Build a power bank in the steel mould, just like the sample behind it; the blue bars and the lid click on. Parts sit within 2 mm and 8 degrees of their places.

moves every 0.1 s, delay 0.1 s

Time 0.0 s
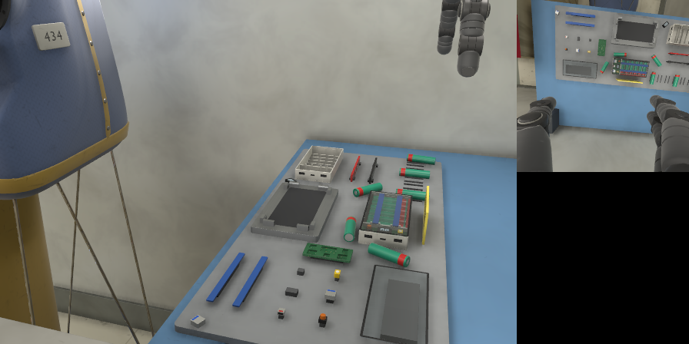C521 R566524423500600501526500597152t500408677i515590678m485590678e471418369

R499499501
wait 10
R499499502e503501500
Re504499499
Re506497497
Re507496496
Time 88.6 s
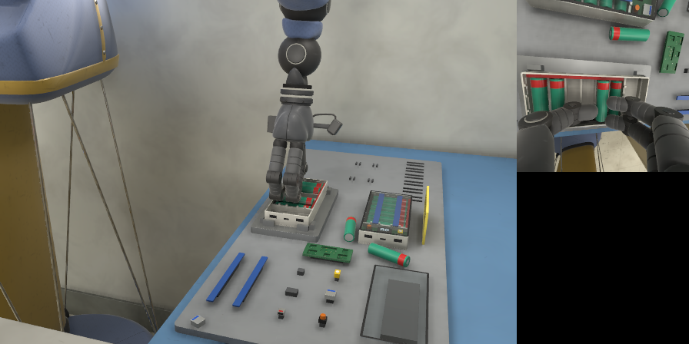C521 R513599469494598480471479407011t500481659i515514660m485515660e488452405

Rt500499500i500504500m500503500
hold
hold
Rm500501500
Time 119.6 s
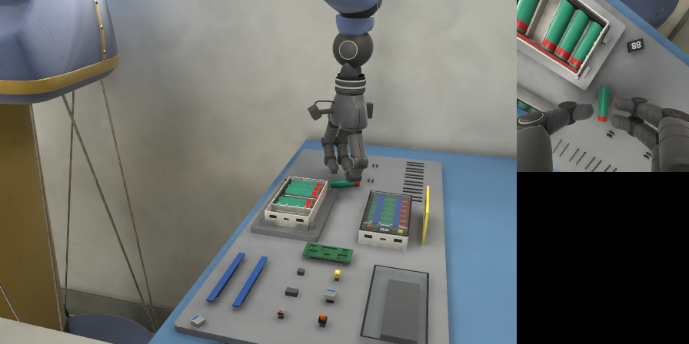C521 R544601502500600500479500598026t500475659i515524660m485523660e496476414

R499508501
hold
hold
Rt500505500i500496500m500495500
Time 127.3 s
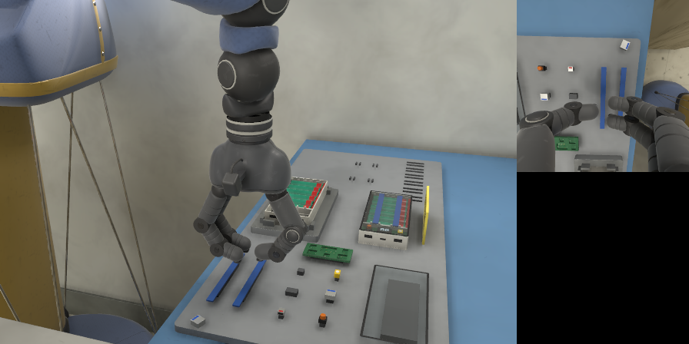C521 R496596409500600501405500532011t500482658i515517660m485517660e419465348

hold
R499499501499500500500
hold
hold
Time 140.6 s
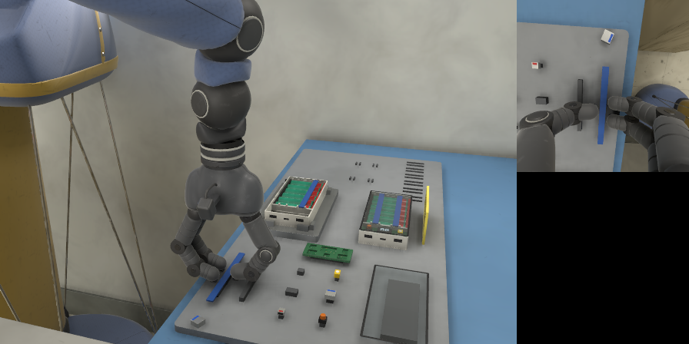C521 R487605413500600500404500530012t500482659i515516660m485517660e418470347

Ri500495500m500495500
Rt500504500i500495500m500495500
Rt500504500i500495500m500495500
Rt500500499i500499499m500499499
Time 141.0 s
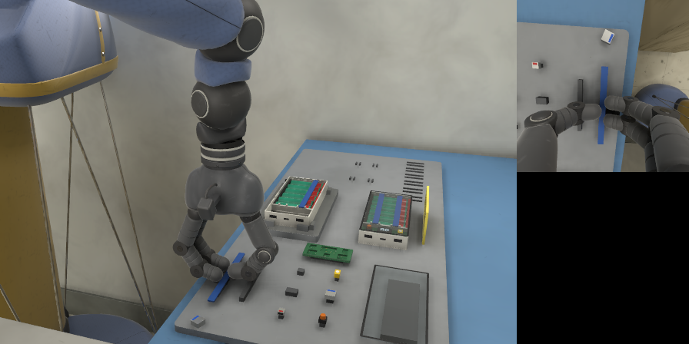C521 R487605413500600500404500530002t500486659i515511661m485511660e418470347

Rt500502497i500498498m500498498
hold
R500499501t500504497i500496498m500497498
hold
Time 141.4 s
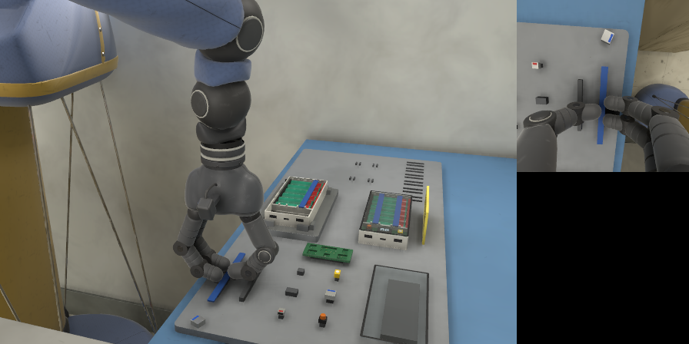C521 R487605413500600500404500530002t500486659i515511660m485511660e418470347

Rt500504498
hold
hold
R500494501
R500488502
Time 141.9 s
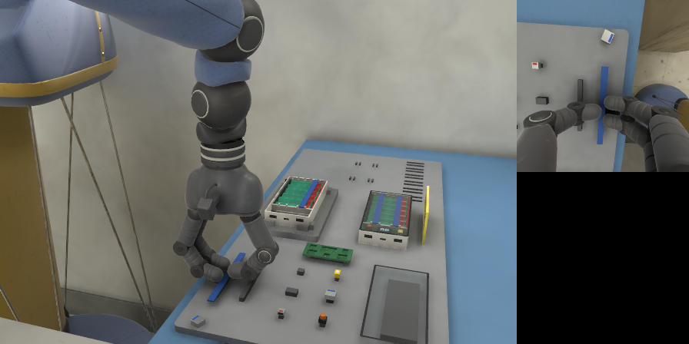C521 R487605413500600500404500530002t500486659i515511660m485511660e418470347

R502480507
R505475515
R511478528
R516485541
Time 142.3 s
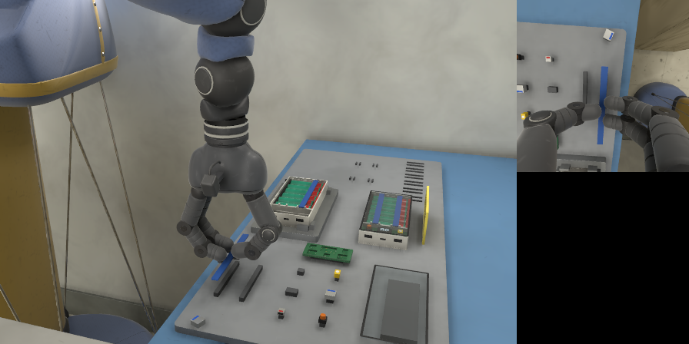C521 R489597417501600500405501530002t500486659i515511660m485511660e418468348

R520492550
R522497555e555496527
R523499557e556496530
R523498557e554499533
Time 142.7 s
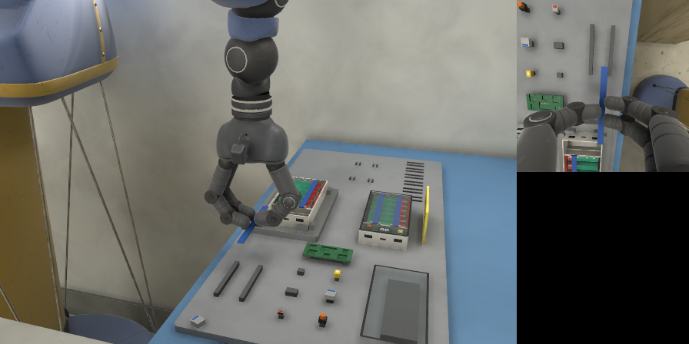C521 R498595438500600499404500530002t500486659i515511660m485511660e438465357

R523498557e552501536
R522499557e549502537
R522498556e545501537
R520499551
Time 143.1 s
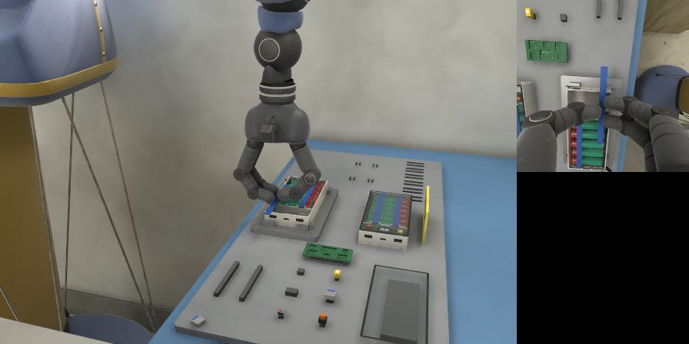C521 R508594461500600499405500530002t500486659i515511660m485511660e462464373

R516499541
R512498529
R505501516
R501503506
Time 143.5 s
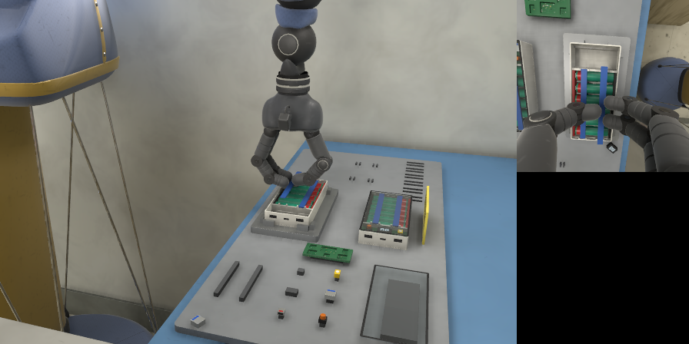C521 R514594477500600499404500530002t500486659i515511660m485511660e476465386

hold
R500500501
hold
hold
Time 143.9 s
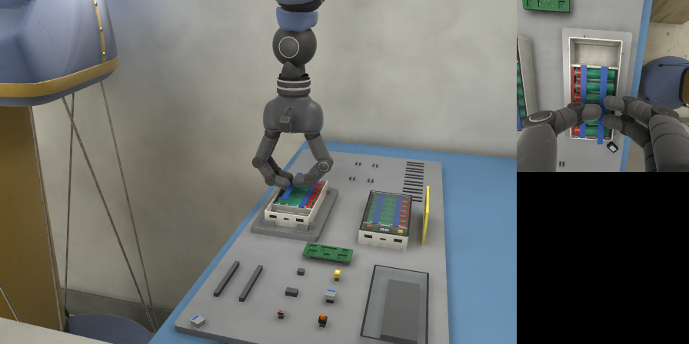C521 R515596477500600500404500530002t500486659i515511660m485511660e477466388

hold
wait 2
R499500501500501500500
R499502501
R499503502
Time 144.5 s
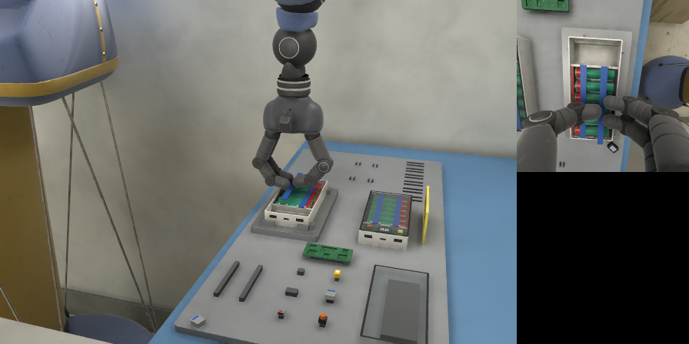C521 R515596477500600500405500530002t500486659i515511660m485511660e477466388

R499502502
R499502501
R499502501
R499501501
